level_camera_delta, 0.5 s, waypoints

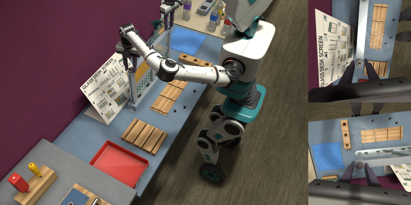R 88 1050 1519, 0 100 0, -69 0 -72, 39. L -138 1051 1118, 0 100 1, 96 0 -29, 39. Base. Camera 2108, -1 77 64, 100 1 0

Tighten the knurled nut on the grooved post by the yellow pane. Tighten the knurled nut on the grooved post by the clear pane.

R500500500500377500500 L500500500500377499500
